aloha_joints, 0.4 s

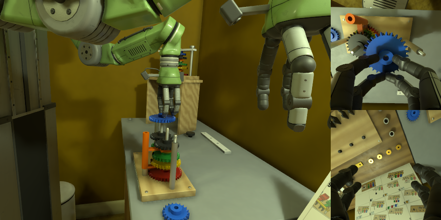R joints 15 -19 90 51 67 -156 -26, 486 -305 298, 9 -2 -100, 21 98 0, 100, tips 18 -58 146, 18 58 146, -18 58 146, -18 -58 146. L joints -25 -58 89 78 50 -137 0, 339 84 201, 3 1 -100, -24 97 0, 21, tips 19 18 146, 18 -19 146, -18 -6 142, -18 6 143. Torso joints 818. Base. Camera 320 -546 335, 2 98 -20, 100 0 5
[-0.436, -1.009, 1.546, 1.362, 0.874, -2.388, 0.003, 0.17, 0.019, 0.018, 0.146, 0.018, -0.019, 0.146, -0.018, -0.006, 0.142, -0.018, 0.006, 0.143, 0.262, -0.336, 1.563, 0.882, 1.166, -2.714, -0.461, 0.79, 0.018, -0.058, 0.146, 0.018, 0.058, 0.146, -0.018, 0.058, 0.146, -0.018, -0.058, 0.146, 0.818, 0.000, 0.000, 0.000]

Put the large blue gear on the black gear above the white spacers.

[-0.434, -0.993, 1.512, 1.364, 0.853, -2.358, -0.019, 0.05, 0.019, 0.004, 0.141, 0.018, 0.001, 0.139, -0.018, 0.001, 0.139, -0.018, -0.001, 0.139, 0.262, -0.336, 1.566, 0.880, 1.168, -2.716, -0.459, 0.79, 0.018, -0.058, 0.146, 0.018, 0.058, 0.147, -0.018, 0.058, 0.147, -0.018, -0.057, 0.147, 0.818, 0.000, 0.000, 0.000]
